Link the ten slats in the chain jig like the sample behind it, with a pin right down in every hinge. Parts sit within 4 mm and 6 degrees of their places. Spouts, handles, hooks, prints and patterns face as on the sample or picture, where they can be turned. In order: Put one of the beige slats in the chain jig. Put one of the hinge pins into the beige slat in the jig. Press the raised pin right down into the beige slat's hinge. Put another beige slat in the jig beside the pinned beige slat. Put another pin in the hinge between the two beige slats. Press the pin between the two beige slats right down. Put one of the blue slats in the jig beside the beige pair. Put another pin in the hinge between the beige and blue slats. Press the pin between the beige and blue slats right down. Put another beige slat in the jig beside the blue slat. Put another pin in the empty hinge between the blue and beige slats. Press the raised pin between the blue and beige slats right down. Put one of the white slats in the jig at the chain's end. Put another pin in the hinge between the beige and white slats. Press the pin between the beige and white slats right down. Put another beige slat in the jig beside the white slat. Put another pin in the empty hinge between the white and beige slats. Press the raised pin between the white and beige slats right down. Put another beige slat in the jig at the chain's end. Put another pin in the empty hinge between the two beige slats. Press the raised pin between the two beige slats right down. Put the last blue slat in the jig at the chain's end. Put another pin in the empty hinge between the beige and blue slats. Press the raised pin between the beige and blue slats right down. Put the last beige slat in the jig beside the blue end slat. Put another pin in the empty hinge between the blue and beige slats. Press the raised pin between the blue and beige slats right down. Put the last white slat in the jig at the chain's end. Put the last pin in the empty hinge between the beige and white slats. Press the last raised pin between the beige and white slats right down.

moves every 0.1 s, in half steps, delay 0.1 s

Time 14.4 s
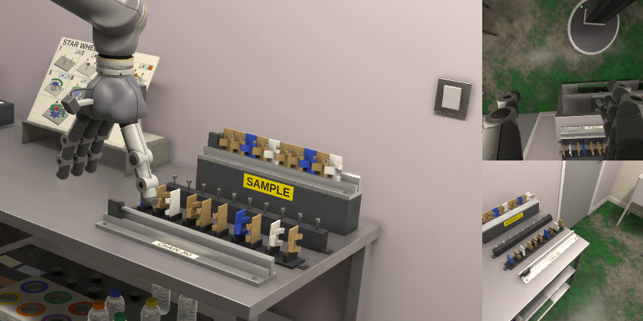C518 R455614566500600500425500566152t500408676i530590678m500590678r470590678e364509547

hold
Ri500503499r500503499
Ri500513494r500513494
Ri500520490r500520490
Ri500528482r500528482
Ri500522485r500522485
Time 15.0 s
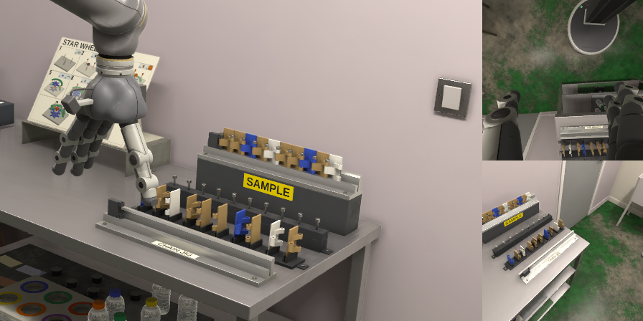C518 R455614566500600500425500566152t500408676i530609669m500590678r470609669e364509547

Ri500515489r500515489
Ri500507494r500507494
hold
Ri500502498r500502498
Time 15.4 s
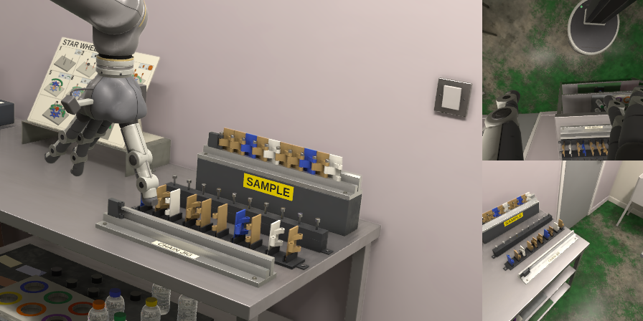C518 R455614566500600500425500566152t500407676i530622660m500590678r470622660e364509547

Ri500504496r500504496 B503500499
B511500498
B522500495
Rr500503497 B534500493
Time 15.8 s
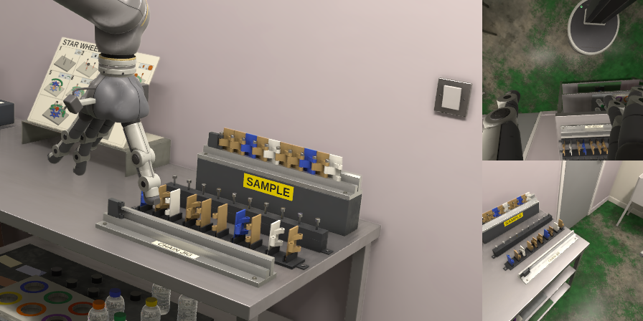C518 R458614568500600500425500566152t500407676i530622659m500590678r470622659e367509551

B543500491
Rr500503497 B551499489
B557499487
B562499488
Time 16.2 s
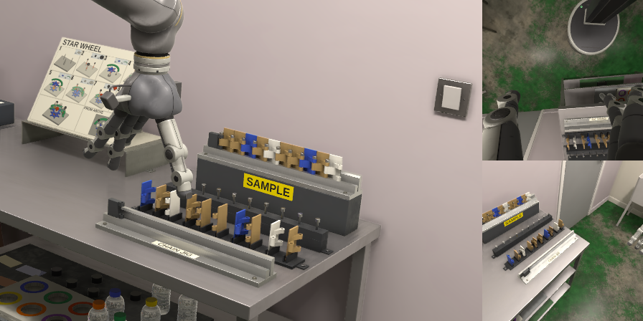C518 R473614580500600500427500569152t500407676i530622660m500590678r470621660e382509566

Rr500503497 B565499488
B566499487
B564499488
Rr500503497 B561499488
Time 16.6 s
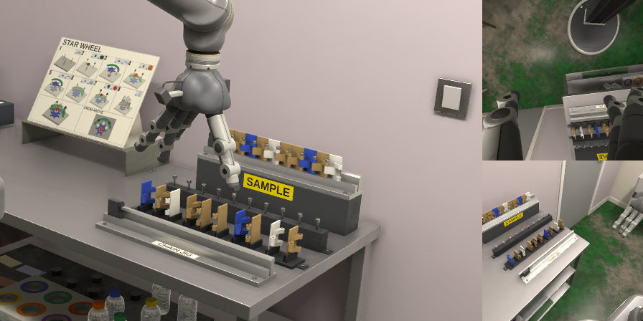C518 R494614596500600500430500571152t500407676i530622660m500590678r470620661e402509585

B556500489
B549500491
Rr500503497 B541500491
B531500492
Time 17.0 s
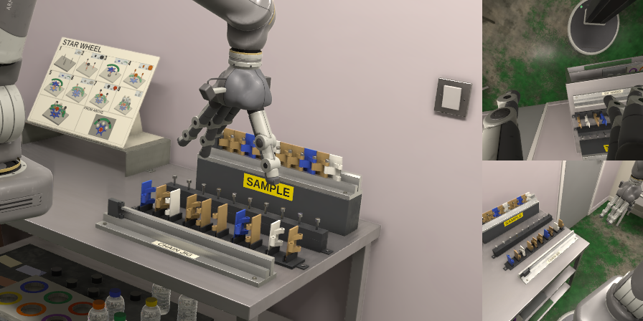C518 R510614607500600500432500574152t500407676i530622660m500590678r470619662e418509599

Rr500503497 B520500495
Rr500503497 B509500498
hold
hold
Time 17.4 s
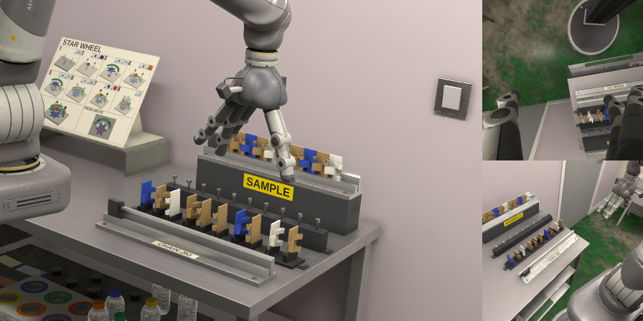C518 R514614610500600500433500574152t500407676i530622660m500590678r470616664e422510602

R496502507t500507500i500503497m500494500r500509492 B500500500
R495506518t500512500m500488500r500509492
R489508532501498501500t500511500m500489500
R482510545t500510499m500490499
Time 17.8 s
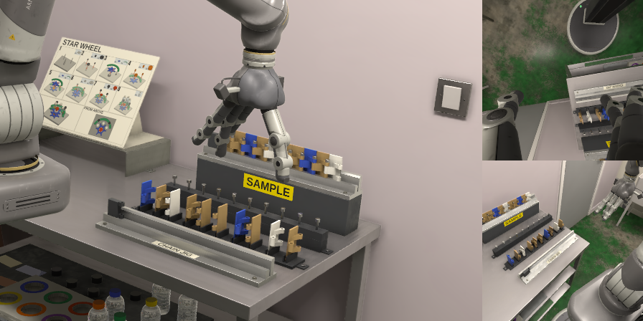C518 R513615613499600500432499574138t500418677i530621660m500579679r470620661e422509603

R475516560501496501500t500508499m500490499
R472518574501496501500t500507500m500489500
R470520579501496501500t500506500m500488500
R469522580503496503500t500507500m500488500
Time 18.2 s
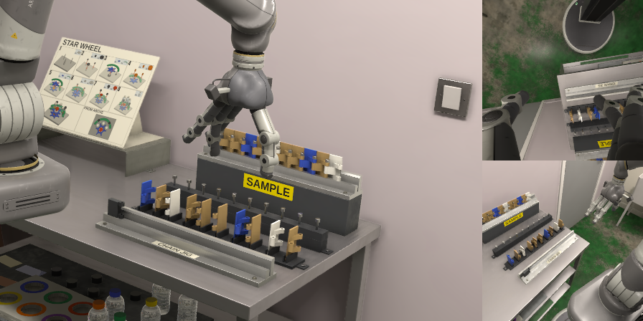C518 R507619629498600501431498572118t500426676i530621660m500567678r470620661e420508607

R469522580503496503500t500507500m500488500
R469520580503496503500t500508499m500488500
R469520580504496502500t500508499m500488500
R470520579504496502500t500509500m500488500
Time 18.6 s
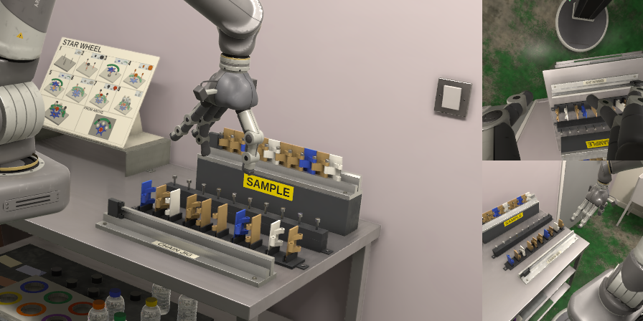C518 R500624646497600503429496570094t500434676i530621660m500552678r470620661e422508610

R470520579503496503500t500509500m500488500e520506503
R470522579501494501500t500510500m500488500e524508502
R469522580503496500500t500510500m500488500
R469520580504496502500t500509500m500488500
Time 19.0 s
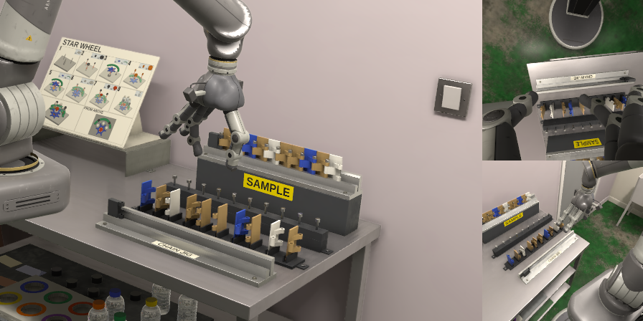C518 R493629664496600503426494568070t500444676i530621660m500538678r470620661e426510612

R469520580503496503500t500511500m500488500
R471522580503496503500t500512500m500488500
R471522580504496502500t500512500m500488500
R470520579504496502500t500512500m500495500
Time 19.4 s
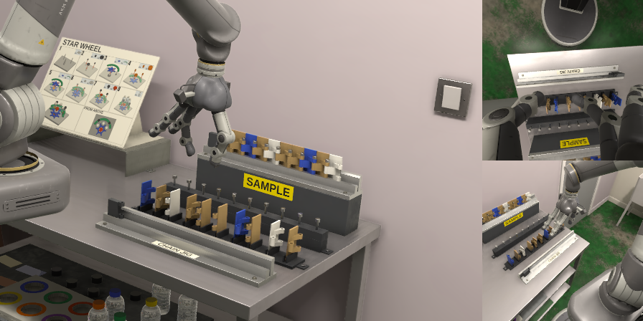C518 R486633682494600505425492565044t500457676i530621660m500524678r470620661e434513615

R467520579503496503500t500512500m500495500
R469520580503496503500t500512500m500498500
R470522581504494502500t500513500
R470522579t500509500
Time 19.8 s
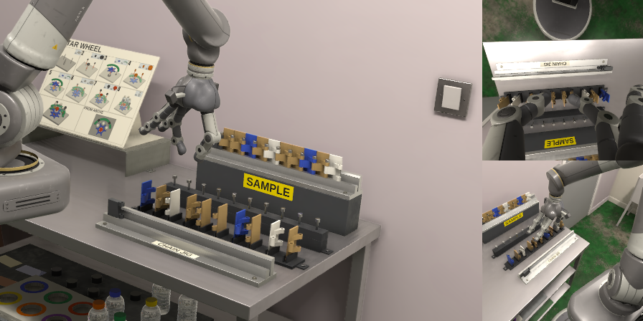C518 R479638699492599506422490562027t500470676i530621660m500520678r470620661e443517622

R470520579503496503500t500505498i500502498m500490497r500503497
R469520580503496503500t500503500i500504497m500499500r500505496
R470522579504496502500t500505499i500503497m500494498r500504496
R469520580504496502500t500511497i500500499m500488495r500501499
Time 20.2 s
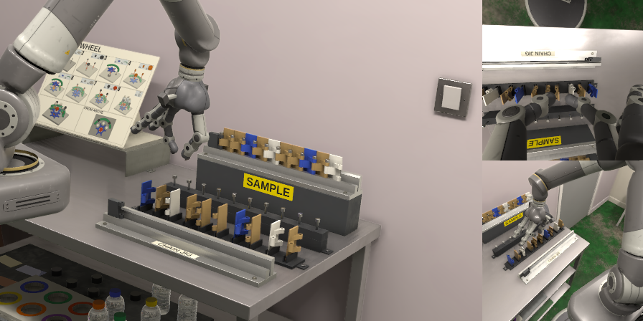C518 R472643717490599507421487560016t500476675i530623659m500516677r470621661e450523633

R469520580501496501500t500500501i500502498m500502500r500504496
R470524579501496501500t500500501m500507502
R473536573504496502500r500505496
R476548562504496502500r500505496e527542549
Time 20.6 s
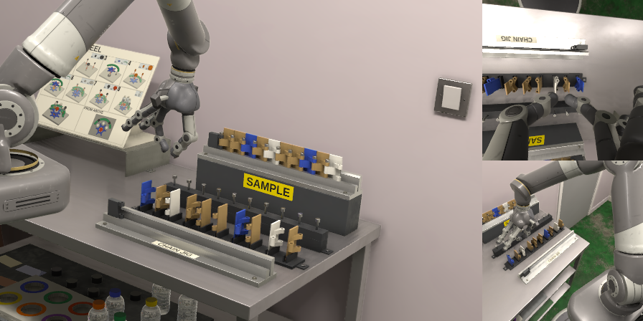C518 R466649734488599508420485558015t500479676i530625657m500517677r470620661e456530646

R482556545r500505496e527542543
R488558531
R494548514
R498536504
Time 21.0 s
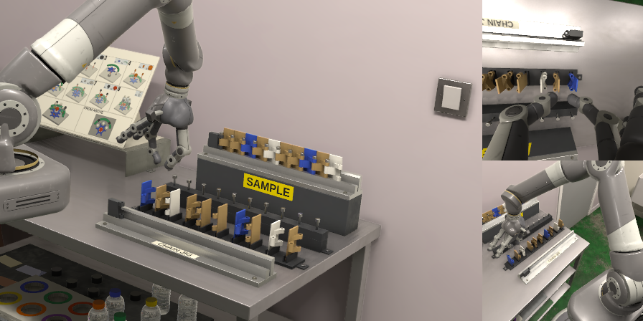C518 R463661742487599508419485557017t500478676i530625657m500519678r470625657e460539654

R500524500
R500516500
R500508500
hold
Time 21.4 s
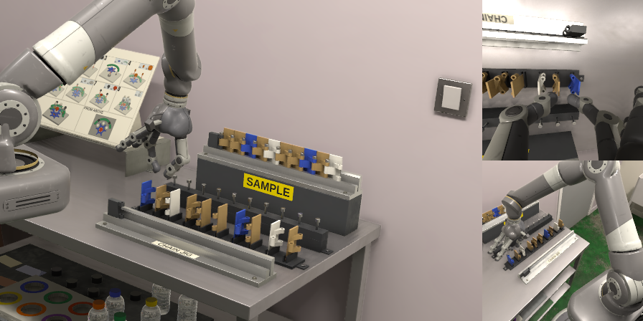C518 R463665742487599509419485556017t500478676i530625657m500519678r470625657e461540655

hold
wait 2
R499514499500498500500
R500528497
R500540497
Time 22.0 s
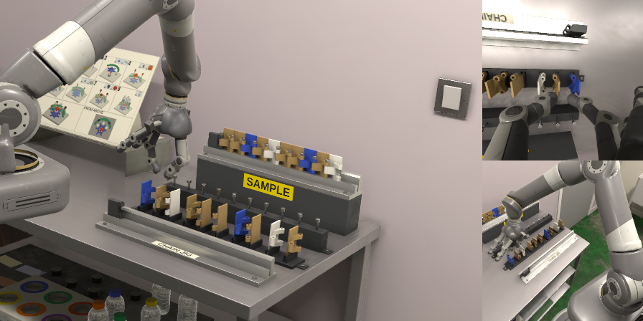C518 R463667742487599509418485556017t500478676i530625657m500519678r470625657e462542656

R499542499
R499532499501498501500
R500518500
R501508499
